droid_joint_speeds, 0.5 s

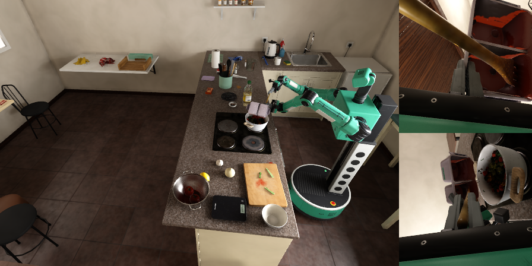R joints 52 47 -29 102 -85 56 59, 680 -209 269, 51 80 -30, -3 -33 -94, 9. L joints 115 -17 -141 83 36 -111 -159, 705 -24 257, 80 47 37, 10 50 -86, 3. Torso joints 633. Base. Camera 834 1633 1305, 21 -73 -65, -97 -25 -3

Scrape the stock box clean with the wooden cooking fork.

[-0.54, 0.02, 0.36, -0.05, 0.45, -0.28, -0.52, 1.00, 0.00, 0.00, 0.00, 0.00, 0.00, 0.00, 0.00, 1.00, 0.000, 0.000, 0.000, 0.000]
